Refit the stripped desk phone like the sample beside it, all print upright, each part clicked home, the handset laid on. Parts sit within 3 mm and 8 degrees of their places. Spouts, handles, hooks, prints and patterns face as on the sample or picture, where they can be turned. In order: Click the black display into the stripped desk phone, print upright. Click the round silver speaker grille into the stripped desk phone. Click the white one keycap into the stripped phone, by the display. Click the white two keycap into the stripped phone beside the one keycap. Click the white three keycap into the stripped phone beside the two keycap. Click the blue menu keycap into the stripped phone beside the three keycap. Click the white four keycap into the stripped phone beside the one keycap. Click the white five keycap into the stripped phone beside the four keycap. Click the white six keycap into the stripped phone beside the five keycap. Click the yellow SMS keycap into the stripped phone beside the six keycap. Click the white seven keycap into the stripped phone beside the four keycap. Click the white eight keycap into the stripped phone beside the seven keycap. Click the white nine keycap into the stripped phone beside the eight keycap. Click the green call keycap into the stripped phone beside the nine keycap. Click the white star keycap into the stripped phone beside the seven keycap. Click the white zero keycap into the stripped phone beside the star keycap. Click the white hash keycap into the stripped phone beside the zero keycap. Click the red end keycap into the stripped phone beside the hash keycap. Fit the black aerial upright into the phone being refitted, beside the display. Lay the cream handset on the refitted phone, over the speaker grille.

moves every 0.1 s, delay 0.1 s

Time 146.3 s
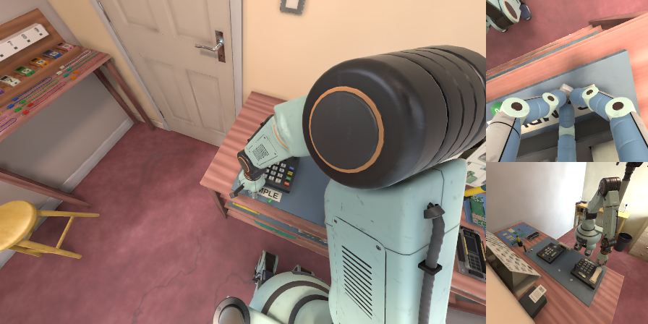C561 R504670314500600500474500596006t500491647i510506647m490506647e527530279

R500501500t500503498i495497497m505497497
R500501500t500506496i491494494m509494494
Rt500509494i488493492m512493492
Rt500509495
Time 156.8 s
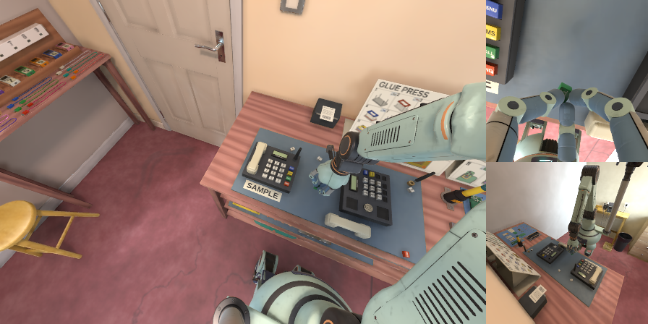C561 R571653312499600500584500446006t500488646i510506647m492505647e560518264

R560501513500492499500
R561501513500492499500
R560500513500493499500
R560500513501494499500
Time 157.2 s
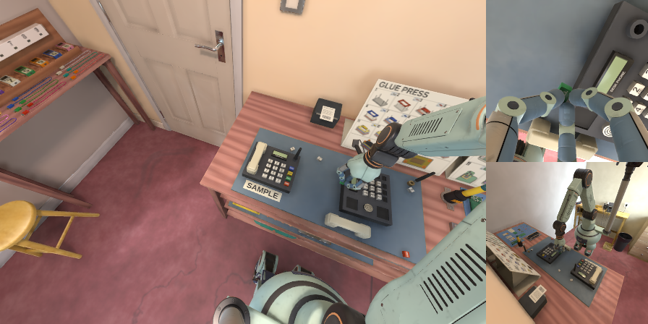C561 R598654317500600500590500457006t500488646i510506647m492505647e571523268

R559500513501494499500
R559500513500495500500
R554503512500497500500
R544508509500498499500
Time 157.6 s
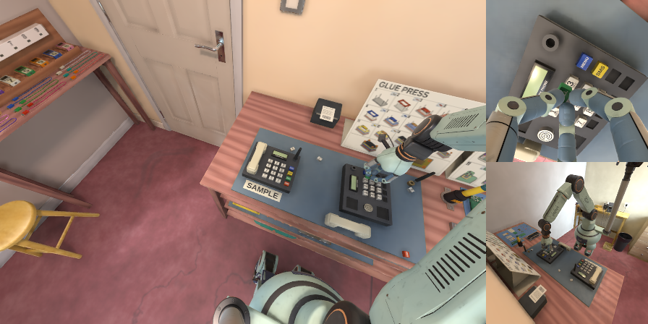C561 R624653323499600500593501464006t500488646i510506647m492505647e584532272

R530512506500498499500
R516513504
R506510502
R501505501501500499500
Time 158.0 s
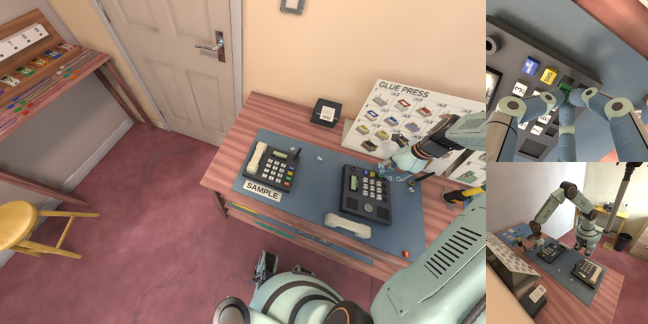C561 R638658326499600499594500467006t500488646i510506647m492505647e592541275

hold
hold
hold
R499504500
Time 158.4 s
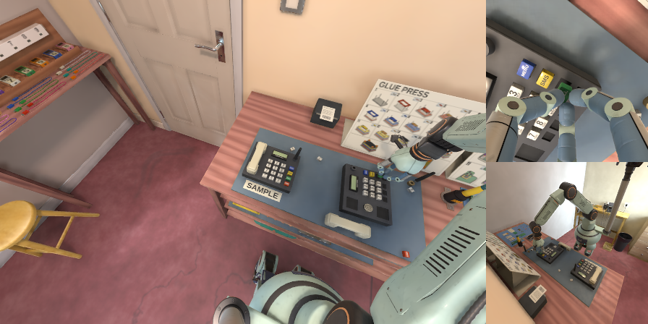C561 R639659326500600500594500467006t500488646i510506647m492505647e593542276

R499508500500500499500
R499508500
R500507500
R500510500
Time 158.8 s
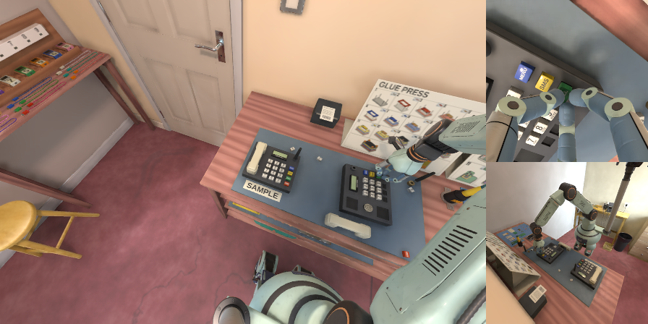C561 R638662326501600500594499467006t500488646i510506647m492505647e593542276

R500513500
R500515500
hold
R500507500
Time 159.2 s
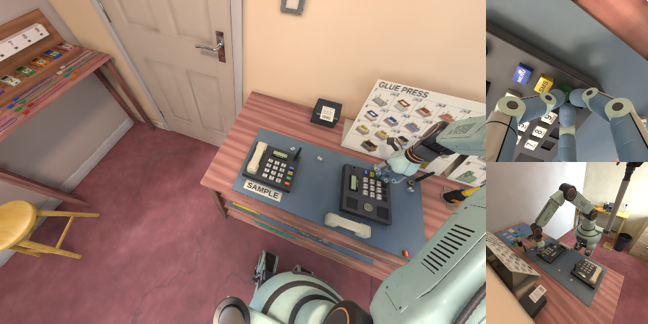C561 R639663327501600501594499467006t500488646i510506647m492505646e594544278

R500500500
R500499500
R500499500
hold
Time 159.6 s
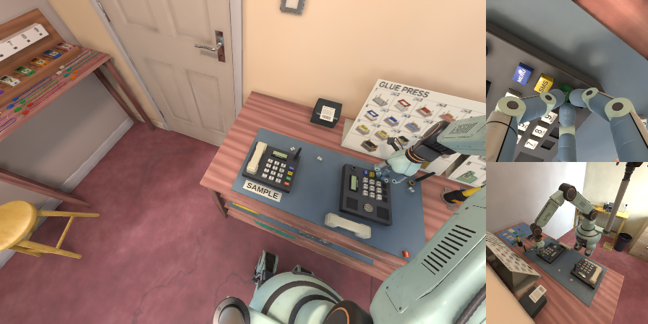C561 R638663326501600500594499467006t500488646i510506647m492505647e593543276

hold
R500496500t500506497i491494494m509494494
R499492500t500499499i499499497m500499497
R496486502500498500500t500490500i508504499m490505499
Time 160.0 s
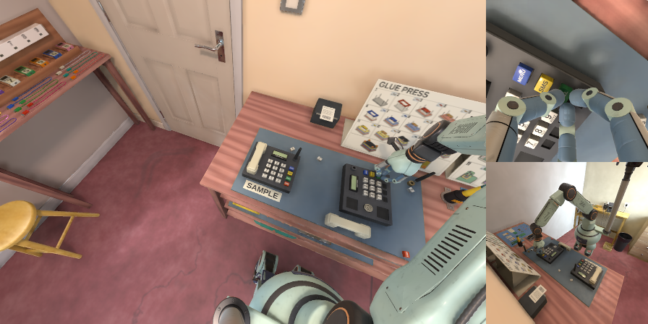C561 R638662326501600500594499467006t500488646i510506647m492505647e593543276

R490482505500494500500t500487500i512507500m487508500
R478484511500488500500t500489501
R465488517500482500500
R455495523500475500500
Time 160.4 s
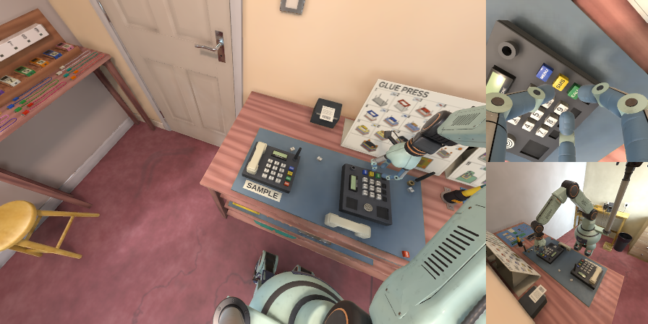C561 R631655330501600500598499480031t500476646i520512646m480512646e589539276

R450501525499470500500
R448507526499467501500
R448512527500467501500
R448518527500468501500
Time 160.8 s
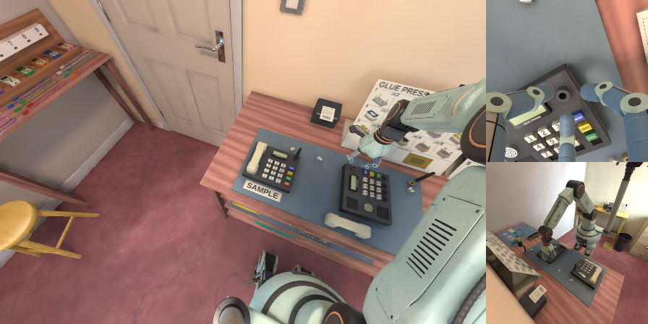C561 R609657341501600500597499526034t500475646i522513646m479513646e579537280

R450521526500470501500
R458519522500476501500
R468516516500483501500
R481512509501490501500
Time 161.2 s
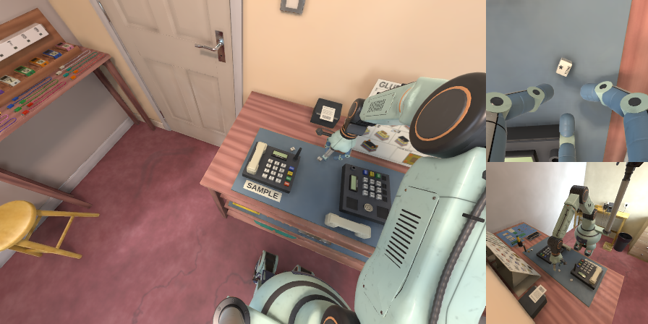C561 R589665351501600499578500562034t500475646i522513646m479513646e570542288

R492507504501495500500
R497503501
hold
hold
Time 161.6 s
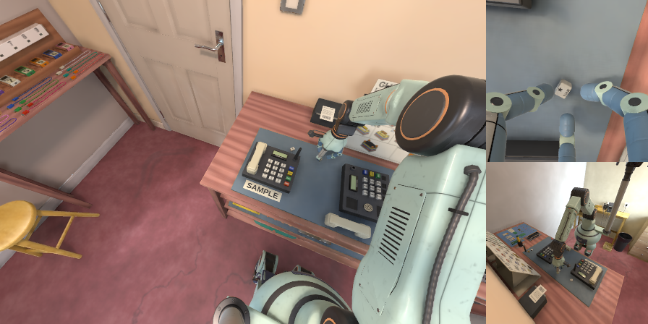C561 R585667353501600500574500567034t500475646i522513646m479513646e568545291

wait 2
R501504500t500505500i496498500m503498500
R501508500
R500508500t500505500i496498500m503498500
R500504500t500505500i496498500m503498500
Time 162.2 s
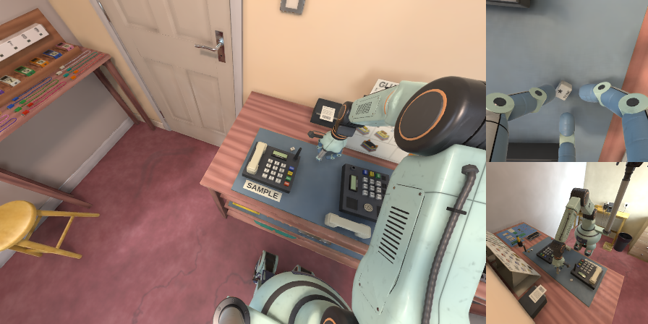C561 R585669353500600500574500567029t500479646i520511646m480512646e568546292

R500502500t500505500i496498500m503498500
Rt500505500i496498500m504498500
Rt500505500i496497500m504498500
Rt500505500i496497500m504498500
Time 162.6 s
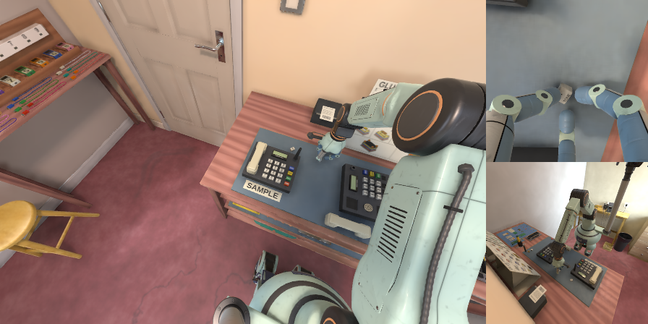C561 R585670353500600500574500567019t500485646i515509647m484509646e568547292

Rt500505500i496497500m504498500
Rt500505500i496498500m504498500
Rt500505500i495498500m504498500
Rt500505500i495497500m504497500
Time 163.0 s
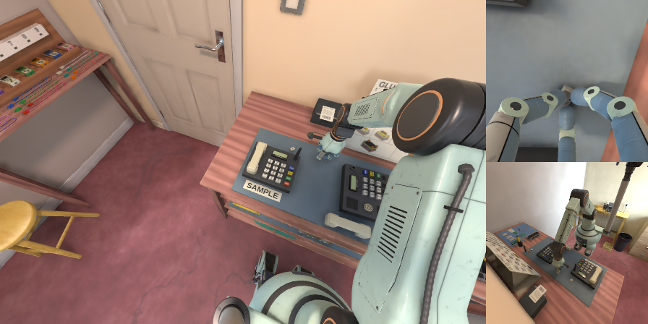C561 R585670353500600500574500567008t500490647i511506647m488507646e568547292

Rt500501499i498499499m501499499
R500501500t500503498i494497497m505497497
Rt500507496i490495494m509495494
Rt500509495i488493492m512493493
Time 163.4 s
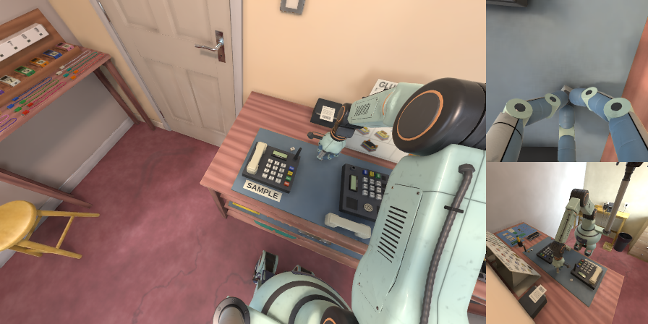C561 R585670353500600500574500567006t500492647i510506647m488507647e568547292

R500499500
R500491500
R501481499
R505469494500502501500
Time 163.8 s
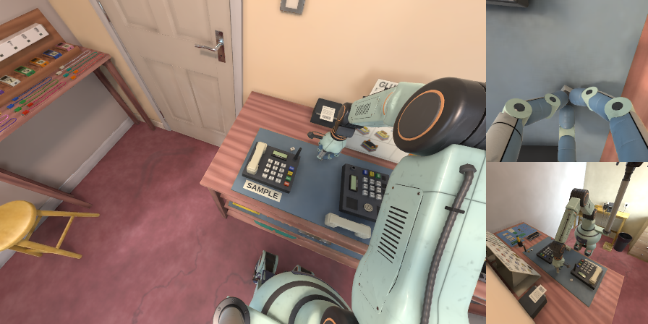C561 R585669353500600500574500567006t500492647i511505647m488507647e568546291

R512463487500506501500
R525470476500512500500
R535484465499518500500
R542494458499524500500
